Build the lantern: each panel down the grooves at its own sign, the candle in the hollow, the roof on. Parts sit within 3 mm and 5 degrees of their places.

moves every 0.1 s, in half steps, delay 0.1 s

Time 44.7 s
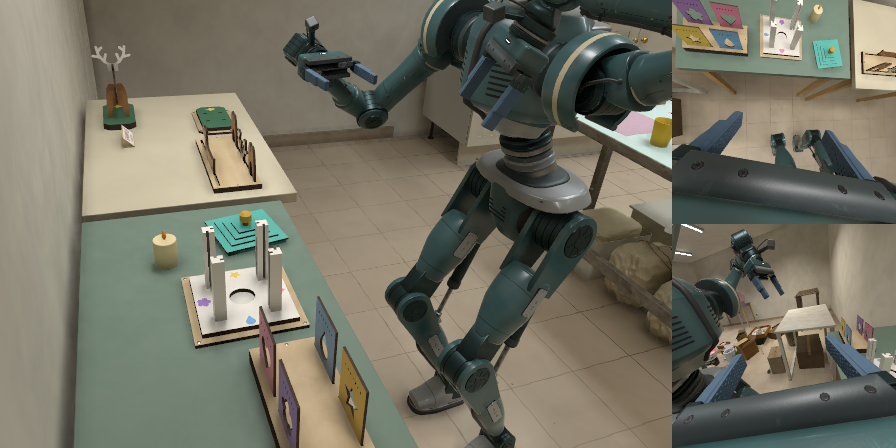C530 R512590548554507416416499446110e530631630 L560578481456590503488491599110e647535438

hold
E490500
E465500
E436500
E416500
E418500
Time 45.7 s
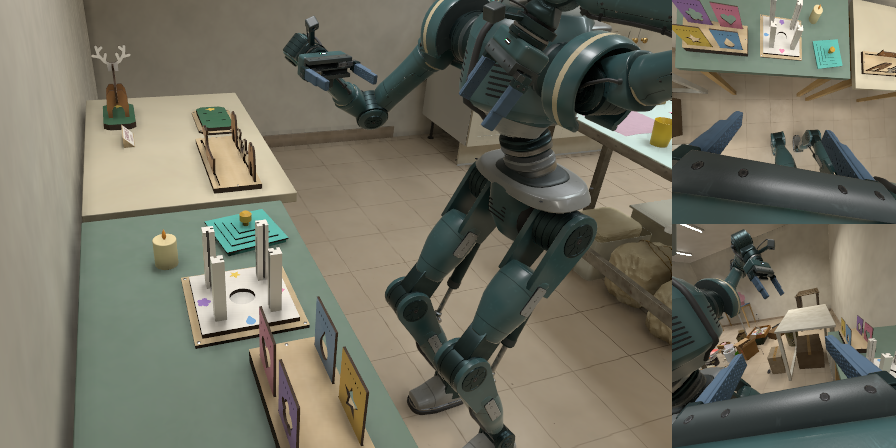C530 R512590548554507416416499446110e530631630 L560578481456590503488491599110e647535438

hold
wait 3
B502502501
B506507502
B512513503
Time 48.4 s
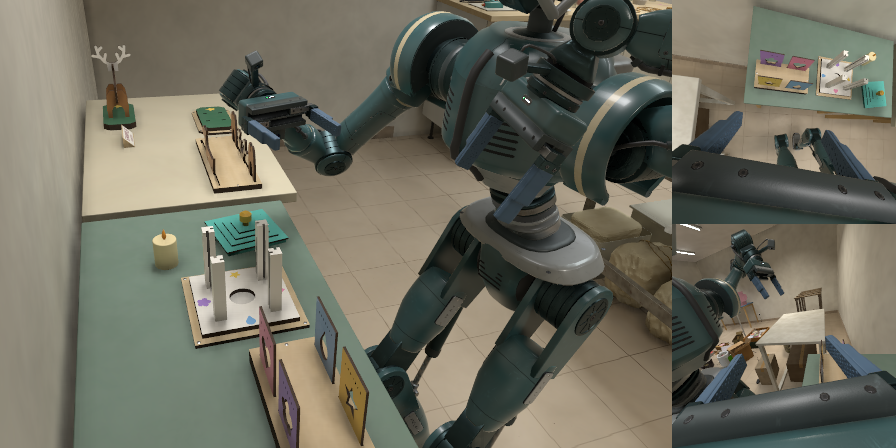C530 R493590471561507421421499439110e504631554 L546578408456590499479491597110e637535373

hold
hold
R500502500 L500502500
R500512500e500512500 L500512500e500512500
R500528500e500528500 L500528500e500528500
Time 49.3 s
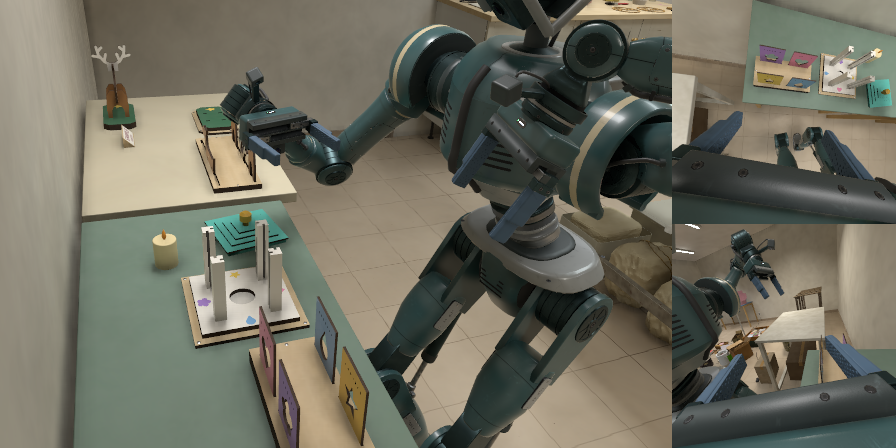C530 R493600471561507421421499439110e505641554 L546588408456590499479491597110e637545373

R500542500e498542499 L500542500e500542500
R500542500e498542499 L500542500e500542500
R500542500e500542500 L500542500e500542500
R500542500e500542500 L500542500e500542500
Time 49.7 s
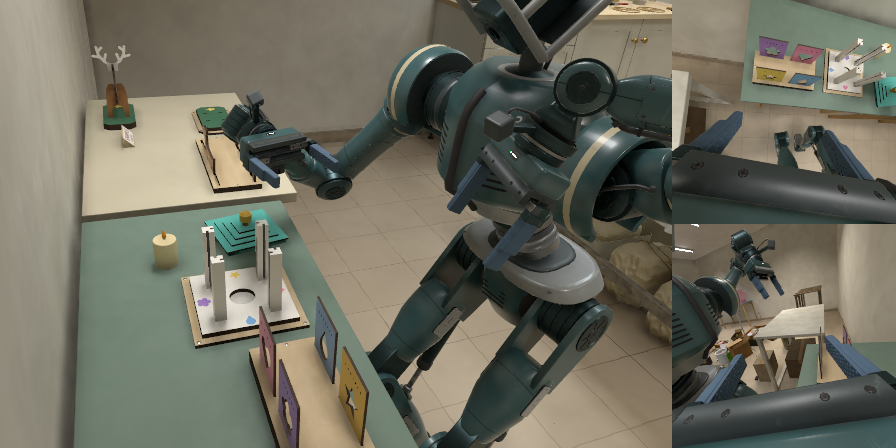C530 R493607471561507421421499439110e505648554 L546595408456590499479491597110e637552373

R500536500e496540499 L500536500e501540502
R500522500e492530498 L500522500e501532502
Le501514502
hold
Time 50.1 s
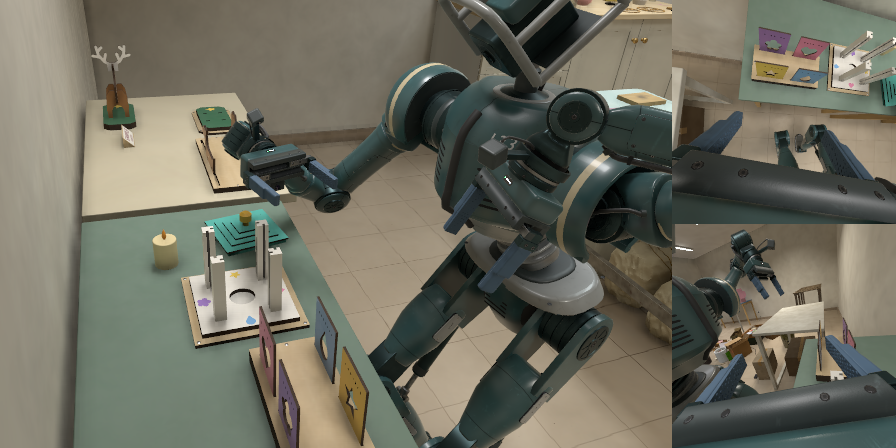C530 R493615471561507421421499439110e504656554 L546603408456590499479491597110e637560374

hold
hold
hold
R493504465511506505460
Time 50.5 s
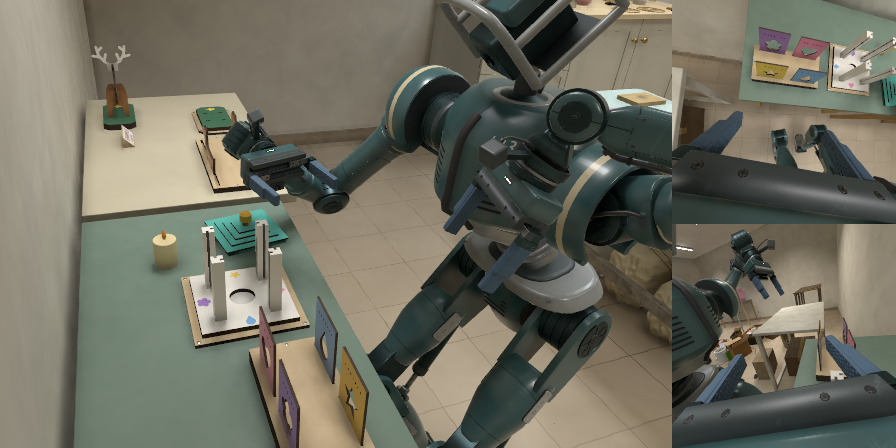C530 R493615471561507421421499439110e504656554 L546602408456590499479491597110e637560374

R485506427521512512460
R481508407527514516460
R480508403529516515460
R480510403529518515460
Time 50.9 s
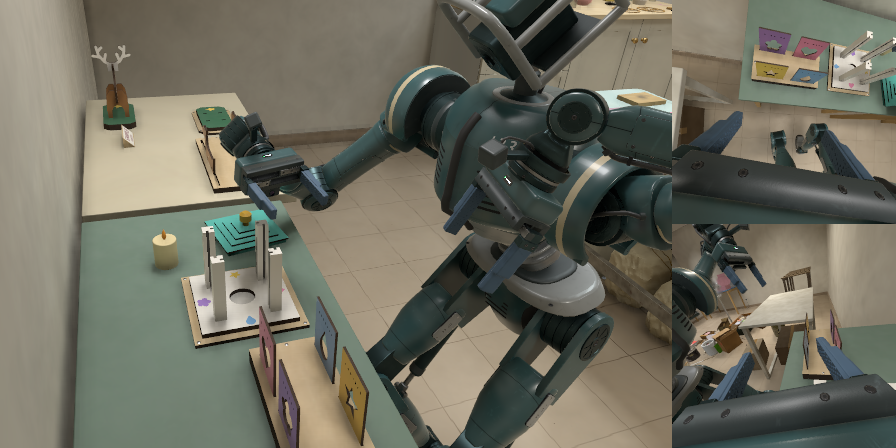C530 R490616454552526419416502446078e494649546 L546603408456590499479491597110e637560374

R478512402531518517460
R478514402531518517461e459454424
R478516402531518517500
R479524405529518516500
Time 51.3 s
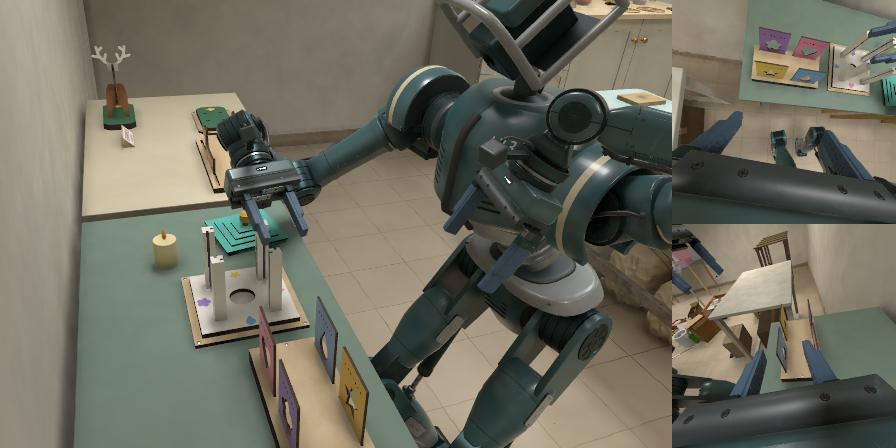C530 R486618437541546421410502455046e486642535 L546603408456590499479491597110e637560374

R478528409529516516500
R483530422523514513500
R485530437518510509500
R489526457509506505500
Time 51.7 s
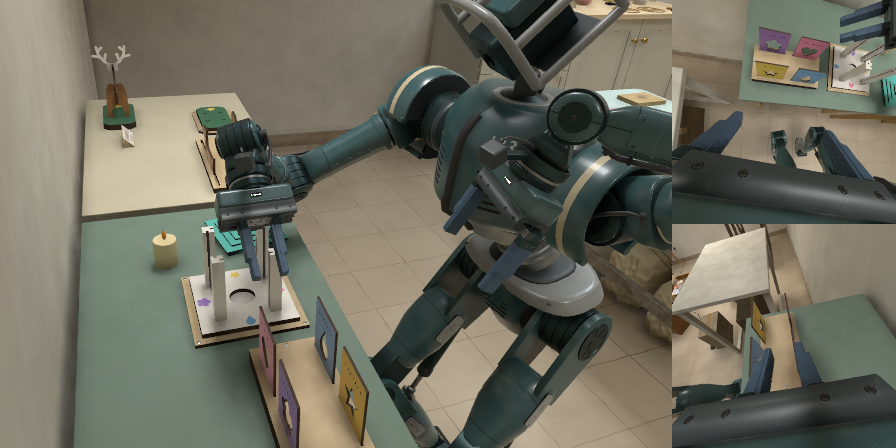C530 R482624419528563428406501465030e482632520 L546603408456590499479491597110e637560374

R494518471 L500500500
R498512485
R498506493
hold
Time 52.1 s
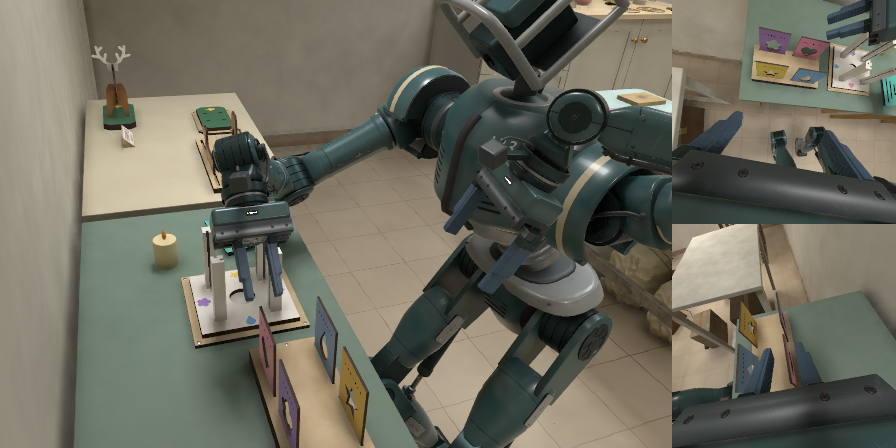C530 R481628414526566429406500466030e483631514 L546603408456590499479491597110e637560374

hold
hold
R505532495
R510562488500502500490
R509570484
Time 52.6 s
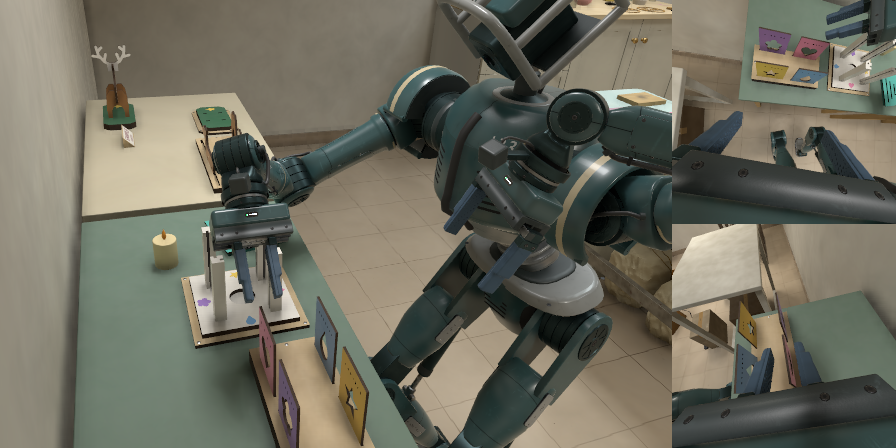C530 R482632413526566429406500466030e484634515 L546603408456590499479491597110e637560374

R507552483
R505534489
R504522495
R501508498
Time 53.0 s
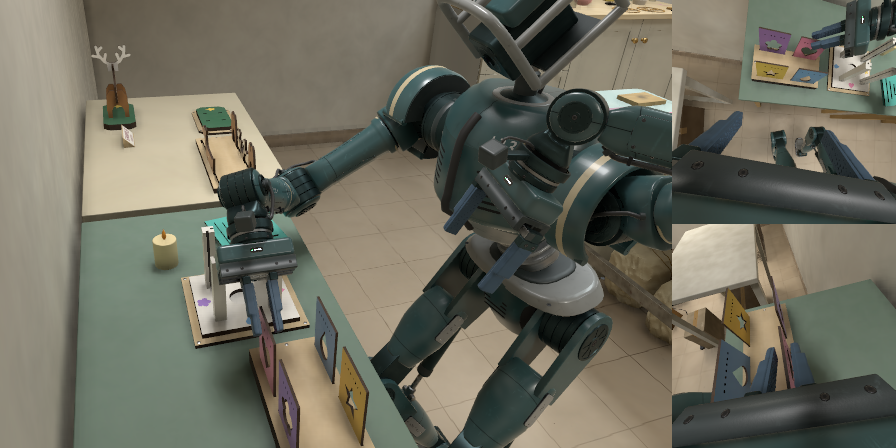C530 R483642410525566429406500467020e486637515 L546603408456590499479491597110e637560374

hold
hold
R498500499500500500480
hold
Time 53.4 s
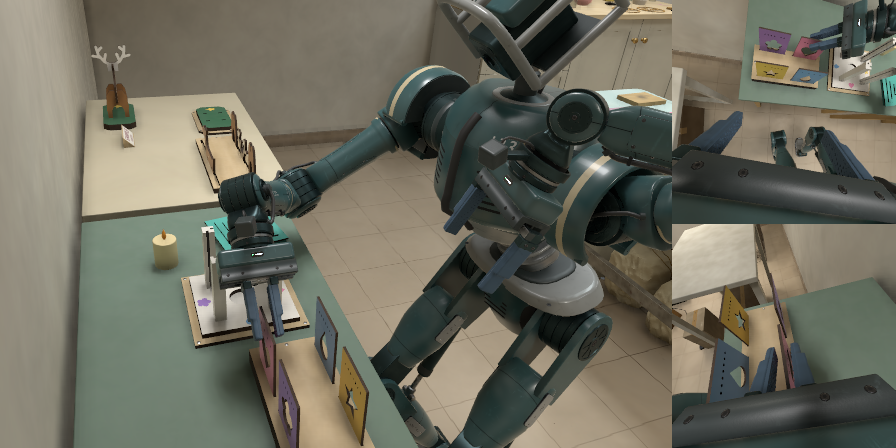C530 R483642410525566429406500467020e487637515 L546603408456590499479491597110e637560374

R500500500
hold
hold
hold
R500488500
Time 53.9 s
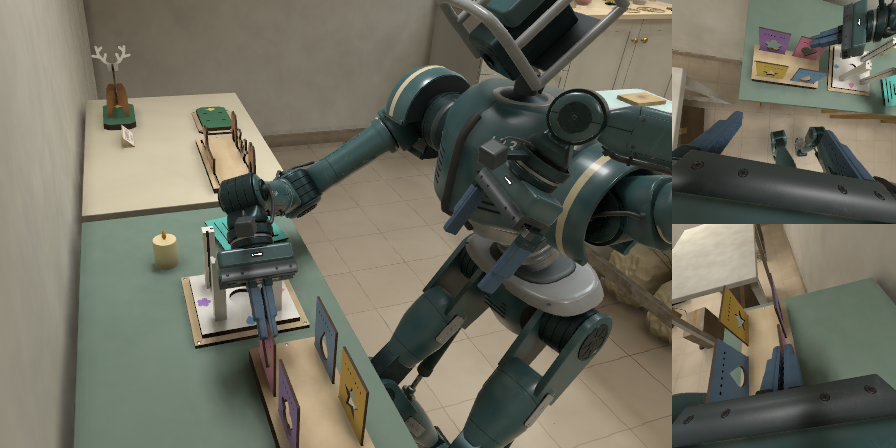C530 R483642410525566429406500467003e486637515 L546603408456590499479491597110e637560374

R500468500e497490489
R500442500
R501422504
R501404511
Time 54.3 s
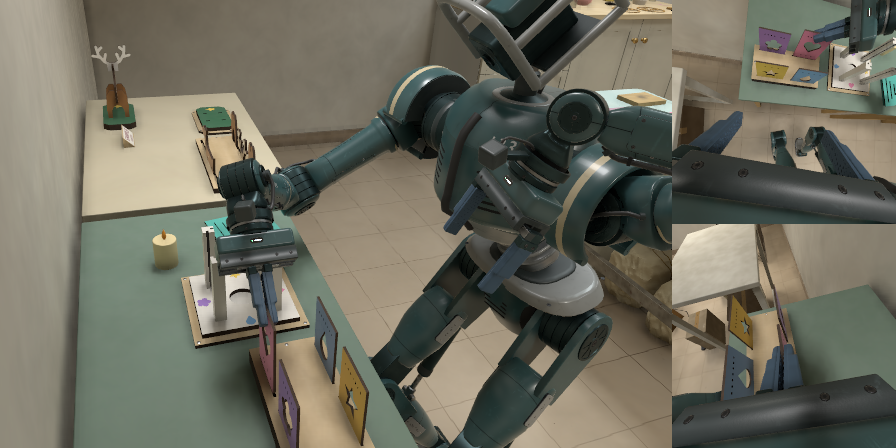C530 R483634410525566429406500467003e486635513 L546603408456590499479491597110e637560374

R500398521
R498402535
R495410553
R492426573e481474530
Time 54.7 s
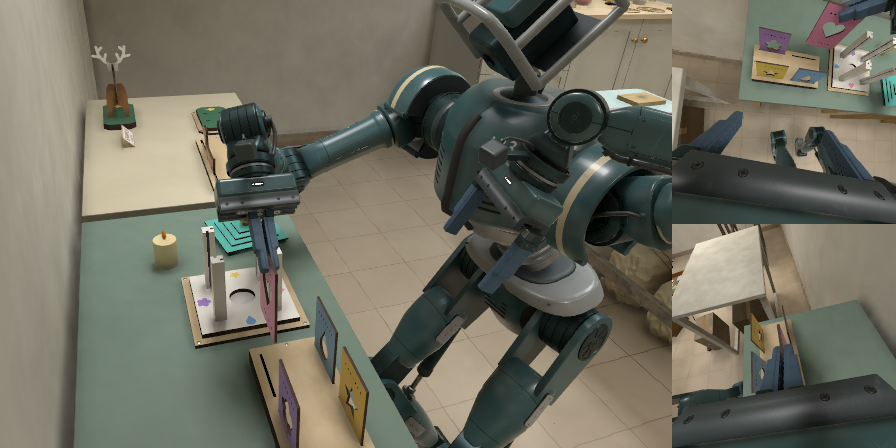C530 R483614416525566429405500467003e481625512 L546603408456590499479491597110e637560374

R492444587500498500500
R493466598
R491484604
R490494609
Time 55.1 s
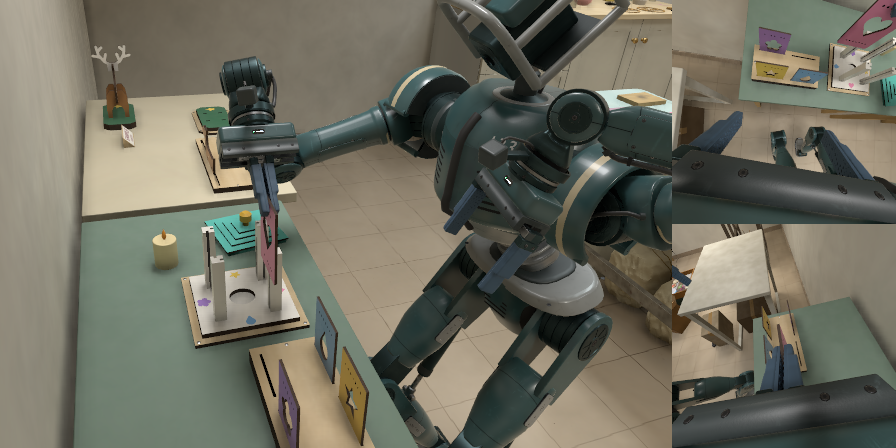C530 R481603434525566429406500467003e477621521 L546603408456590499479491597110e637560374

R490500609
R492504602e508520575
R493506590
R495510569
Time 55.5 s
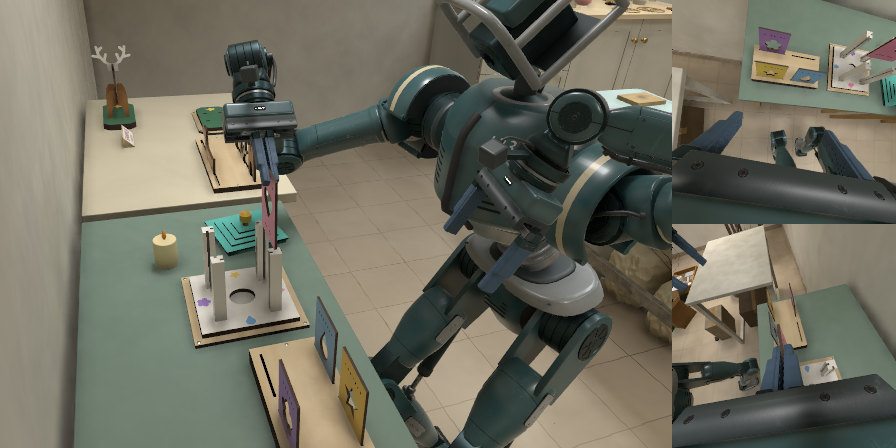C530 R479603458525565429406500467003e478625541 L546602408456590499479491597110e637560374

R495516546
R497516524
R497512510
R499506502
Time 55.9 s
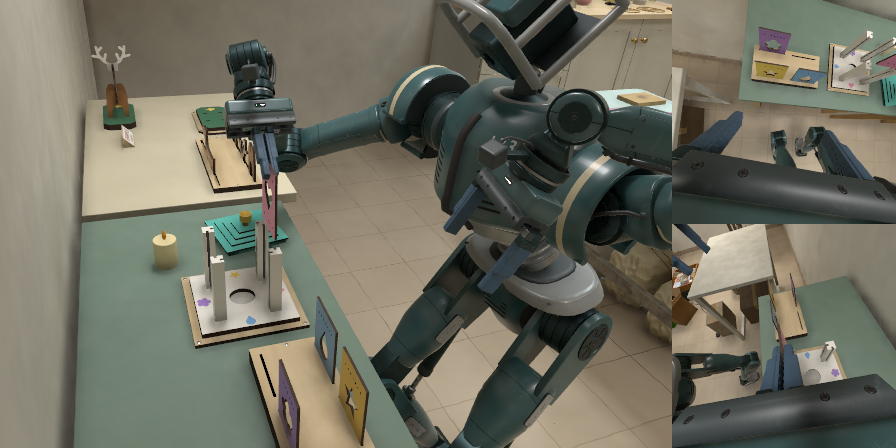C530 R478605465525566429406500467003e480628548 L546603408456590499479491597110e637560374

hold
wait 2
R500510500
R500518500
R500522500
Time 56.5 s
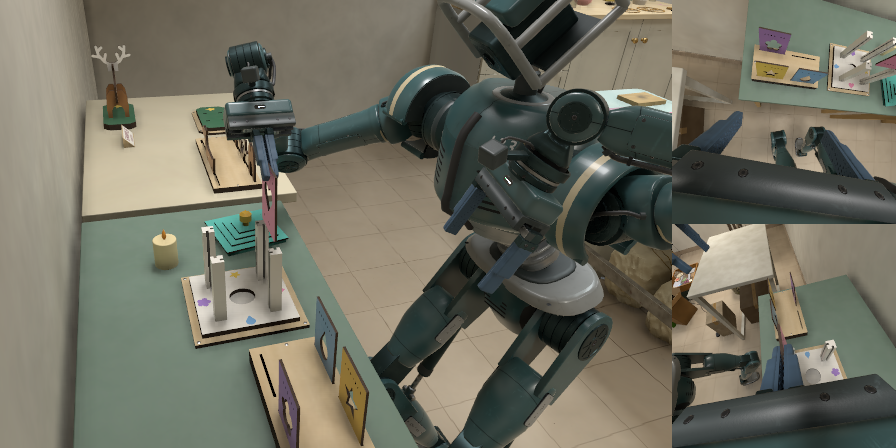C530 R478606465525566429406500467003e480628548 L546603408456590499479491597110e637560374

R500524500
R498534499
R498548499
R500570500
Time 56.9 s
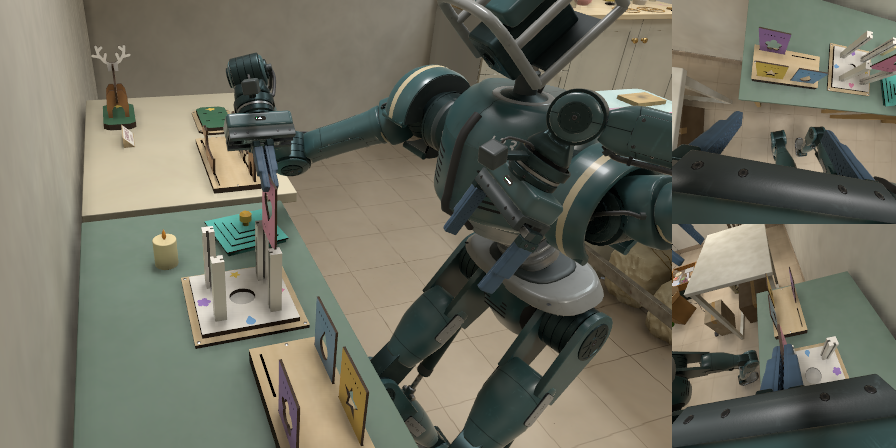C530 R478612465525566429406500467003e482631550 L546603408456590499479491597110e637560374

R500586500
R500588500e539548524
R498582499
R500564500
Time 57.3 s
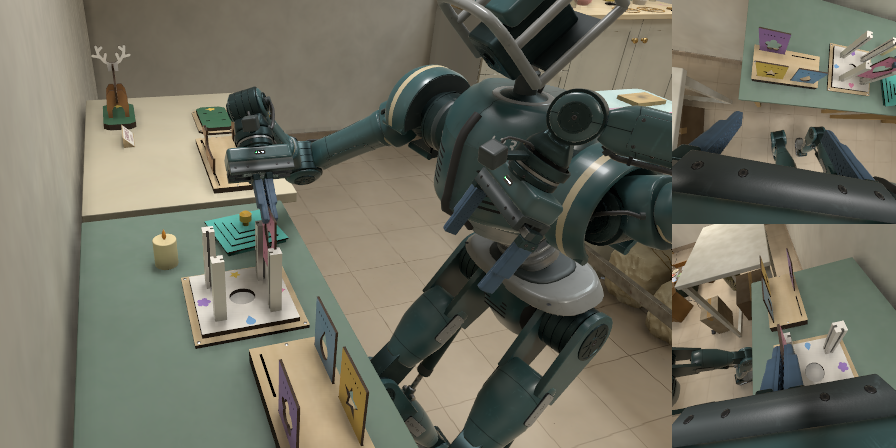C530 R478630465525565429406500466003e491642556 L546603408456590499479491597110e637560374

R500548500
R500530500
R500518500
hold
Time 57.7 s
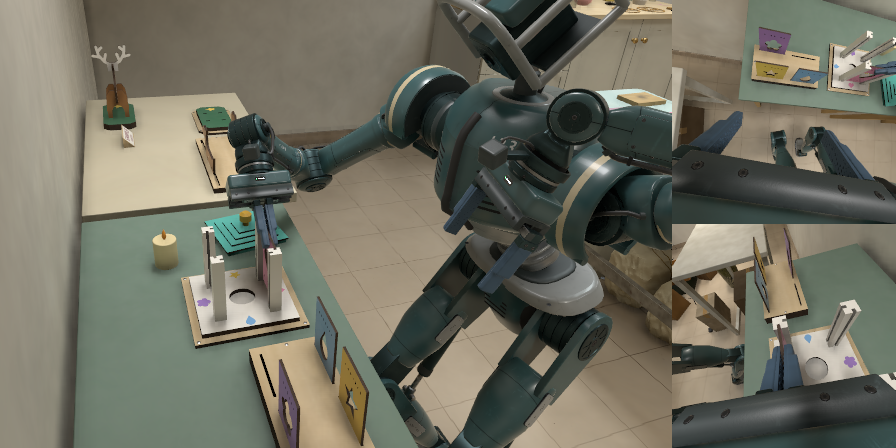C530 R478639465525566429406500467003e494645558 L546603408456590499479491597110e637560374

hold
hold
R500506500500500500515
hold
hold
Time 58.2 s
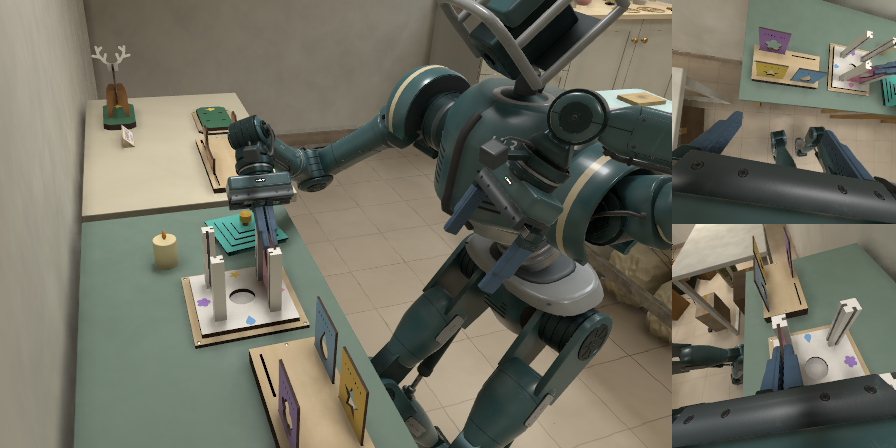C530 R478639465525566429406500467005e494645559 L546603408456590499479491597110e637560374

hold
R501478496500500500512
R505442491
R519432470
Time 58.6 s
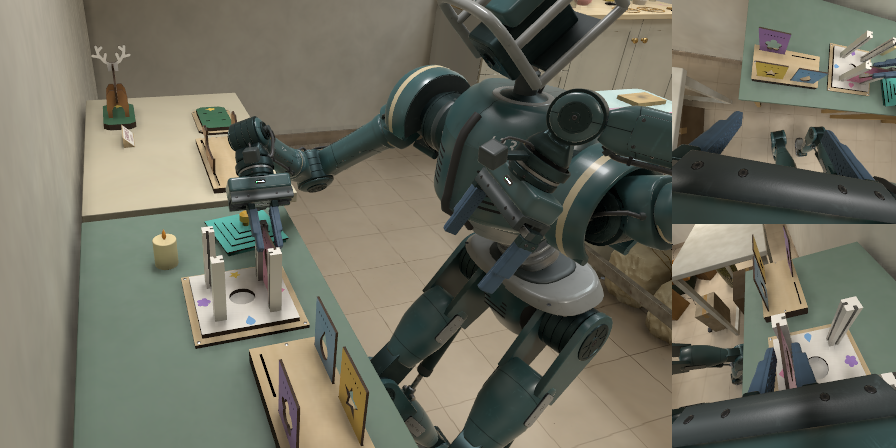C530 R478639464525566429406500467027e493645558 L546603408456590499479491597110e637560374

R538454438
R552482411502500501500e480500415
R558498400e489506407
R558506400e496506412
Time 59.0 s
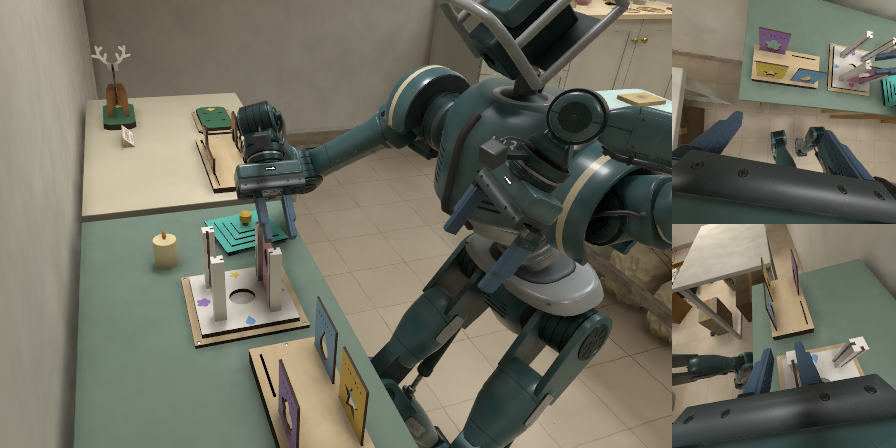C530 R485629453525566429406500467030e487641546 L546603408456590499479491597110e637560374

R558508400e502504413
R553508407e506502419
R545508421500500500500e509500432
R533506441e509498446
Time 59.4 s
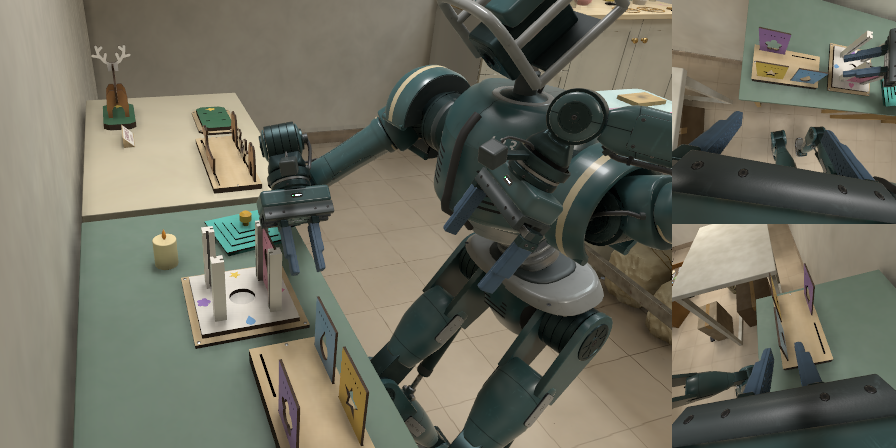C530 R497630432525567430406500467030e487642528 L546603408456590499479491597110e637560374

R524504459
R515504475
R505504489
hold
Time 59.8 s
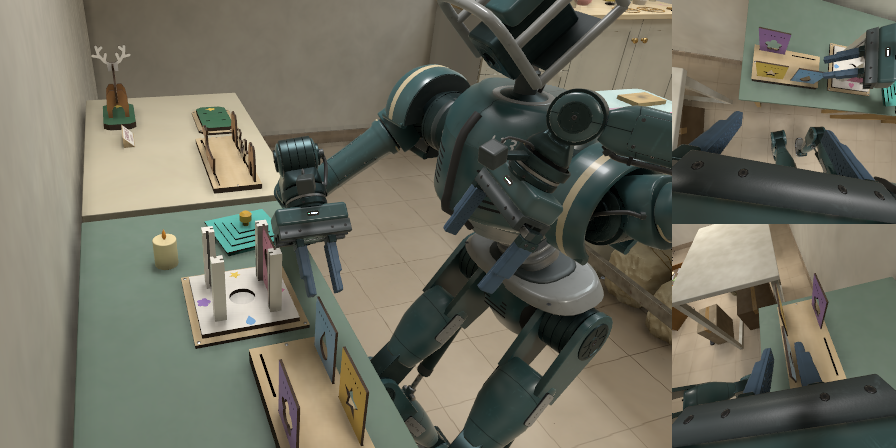C530 R503631423525567430406500467030e489642519 L546603408456590499479491597110e637560374

R500502500
hold
hold
hold
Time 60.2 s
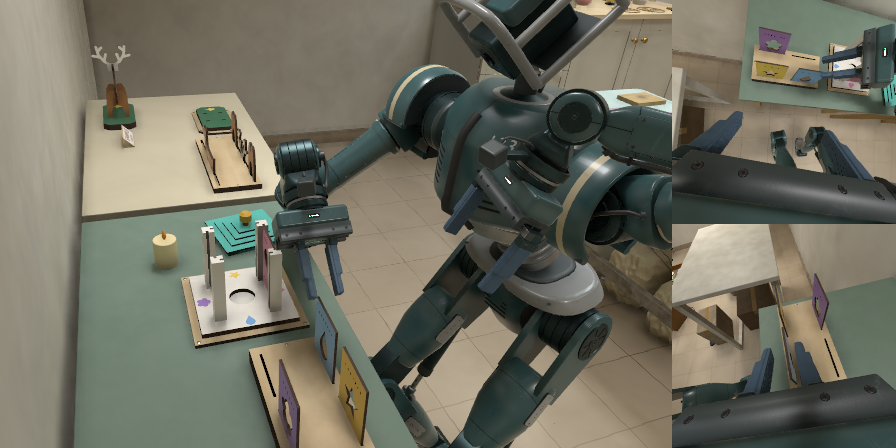C530 R503632422525567430406500467030e489642519 L546603408456590499479491597110e637560374

R503522490
R504542480500500500490
R506548479
R505538483
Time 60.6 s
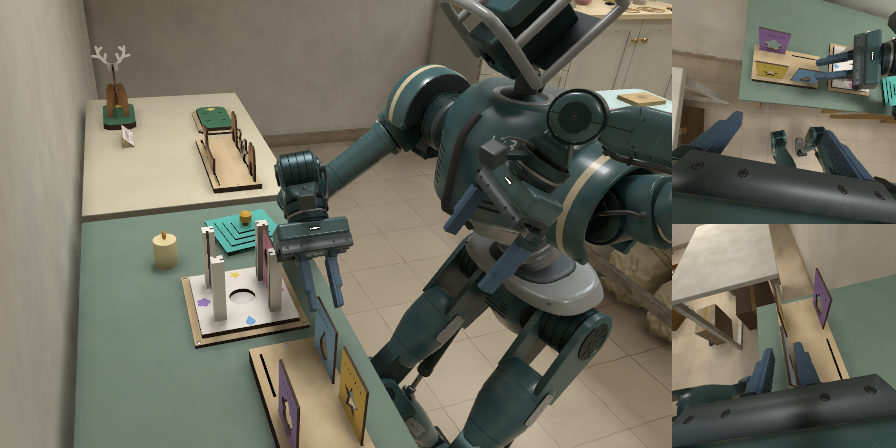C530 R503638419525567430406500467020e491645519 L546603408456590499479491597110e637560374

R505526489
R502514492
R501506496
hold
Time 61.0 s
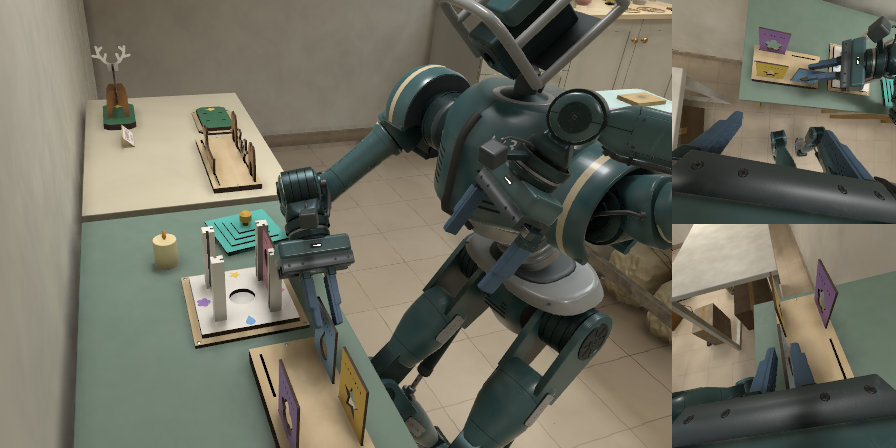C530 R504642418525567430406500467020e492646519 L546603408456590499479491597110e637560374

hold
R499500502500500500480
hold
hold
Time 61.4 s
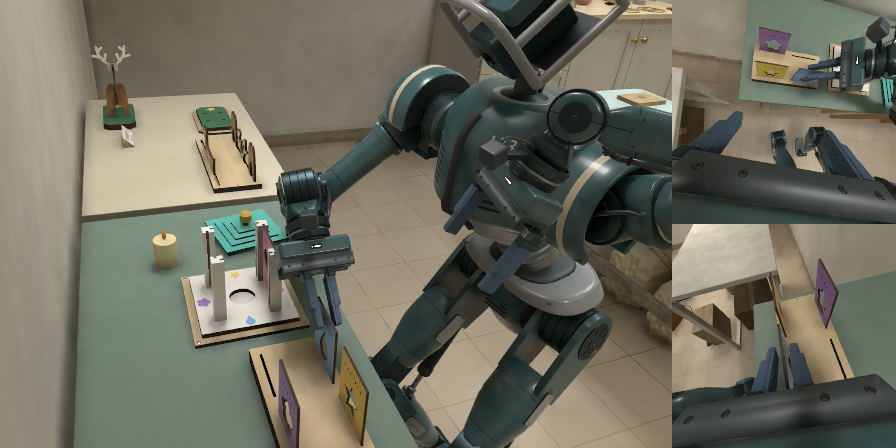C530 R504642418525567430406500467008e492646519 L546603408456590499479491597110e637560374

hold
R500496500
R500478500
R500456500500502500500
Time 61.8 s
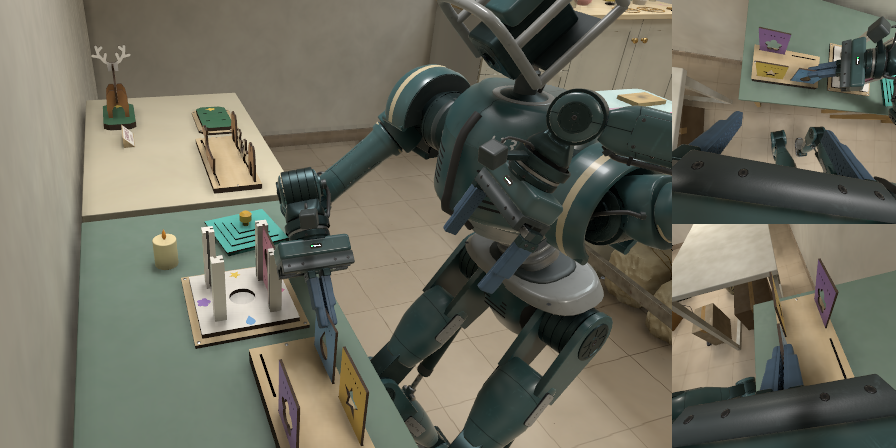C530 R504641418525567430406500467003e492645519 L546603408456590499479491597110e637560374

R498444499500510500500
R496442499500520500500
R494444500498530499500e494484477
R491450502498536499500
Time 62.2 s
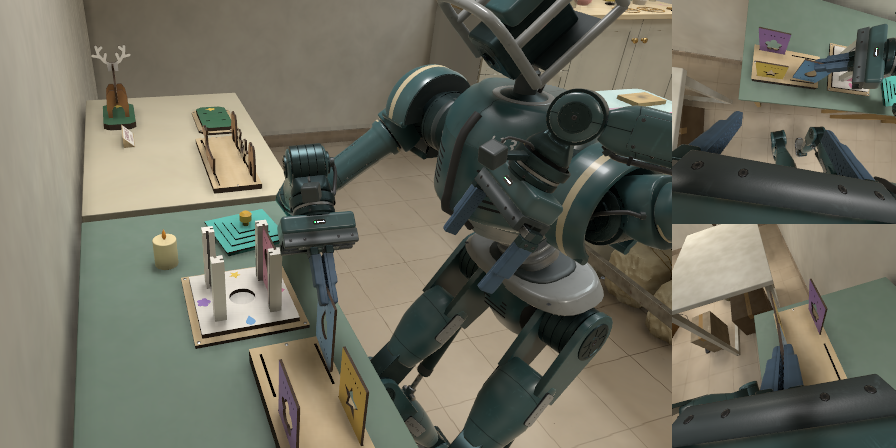C530 R503629418516567427402500479003e489641515 L546603408456590499479491597110e637560374

R489452503500538500500
R486452504500538500500
R485454508500538500500
R483456510500538500500
